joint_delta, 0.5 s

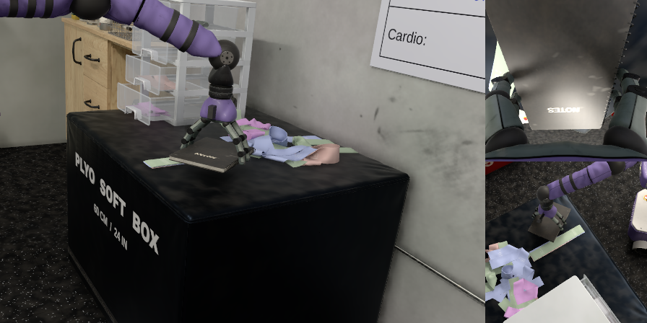R joints -53 82 -40 42 44 66 36, 577 433 656, 0 0 -100, 98 -19 0, 126, tips 18 -83 141, 18 83 141, -18 82 141, -18 -83 140. Torso joints 443. Camera 841 -768 1068, -15 93 -33, 98 19 10

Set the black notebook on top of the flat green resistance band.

R452526481434514530783500t500539509i500438507m500441507r500561508
